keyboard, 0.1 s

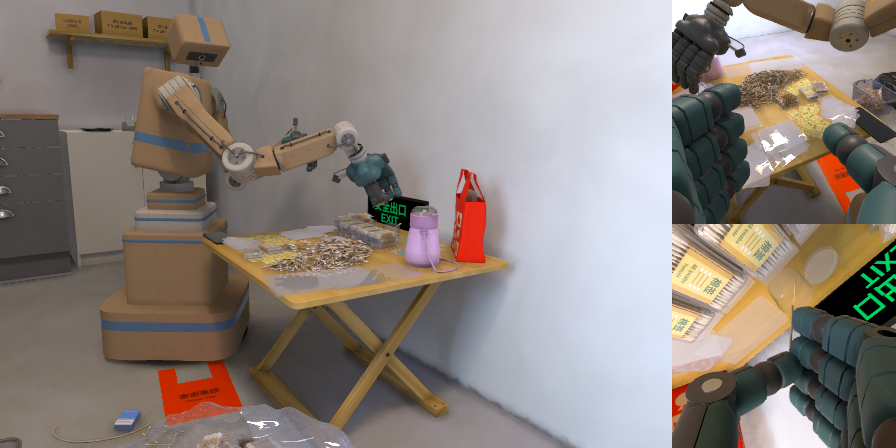R 166 252 1666, 51 78 37, 4 -45 89, 0, tips 0 3 171, 43 18 183, 14 18 183, -14 18 183, -43 17 183. L -150 142 1984, 10 24 -96, -99 0 -11, 75, tips 0 52 180, 43 -49 184, 14 -49 184, -14 -49 184, -43 -49 184. Camera 883, 0 20 98, 100 -1 0

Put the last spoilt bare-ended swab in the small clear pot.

R> d13 f8 w13 k2 q1 l1
